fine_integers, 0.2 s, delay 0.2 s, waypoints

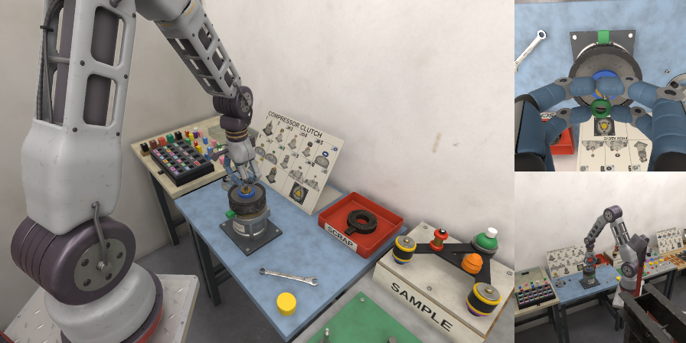R 639 -197 221, 0 0 -100, 76 66 0, 0, tips 19 -11 128, 18 5 126, -18 18 130, -18 -18 130. Base. Camera -16 -313 709, 82 9 -56, 7 -100 -6
63948,-19651,22133,13024,28552,-15,0,1852,-1091,12784,1842,506,12647,-1842,1822,13030,-1842,-1774,13031,0,0,0

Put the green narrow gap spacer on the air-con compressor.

64314,-19051,22037,13020,28543,62,0,1853,-1136,12825,1842,479,12622,-1842,1034,12626,-1842,-971,12628,-22,-20,4
